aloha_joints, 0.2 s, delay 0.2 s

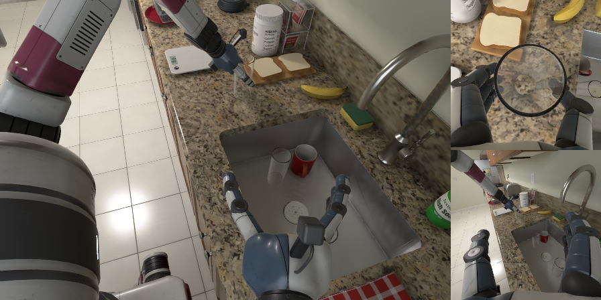R joints 142 56 53 140 -13 10 36, 442 -17 531, 43 89 -16, 90 -44 0, 126, tips 0 -75 145, 23 74 147, 0 74 147, -23 74 147. L joints 142 23 -28 96 85 -18 -14, 606 549 290, 61 11 -79, 17 -99 0, 83, tips 0 51 145, 23 -51 147, 0 -50 147, -23 -50 146. Torso joints 224. Camera 300 -181 865, 21 59 -78, 95 -31 2
[2.475, 0.401, -0.483, 1.672, 1.484, -0.311, -0.237, 0.66, 0.000, 0.051, 0.145, 0.023, -0.051, 0.147, 0.000, -0.050, 0.147, -0.023, -0.050, 0.146, 2.476, 0.972, 0.931, 2.440, -0.230, 0.179, 0.627, 1.00, 0.000, -0.075, 0.145, 0.023, 0.074, 0.147, 0.000, 0.074, 0.147, -0.023, 0.074, 0.147, 0.224]

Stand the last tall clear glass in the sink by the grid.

[2.477, 0.422, -0.466, 1.672, 1.499, -0.292, -0.268, 0.70, 0.000, 0.054, 0.145, 0.023, -0.052, 0.147, 0.000, -0.052, 0.147, -0.023, -0.052, 0.147, 2.476, 0.972, 0.931, 2.439, -0.230, 0.179, 0.627, 1.00, 0.000, -0.075, 0.145, 0.023, 0.074, 0.147, 0.000, 0.074, 0.147, -0.023, 0.074, 0.147, 0.224]
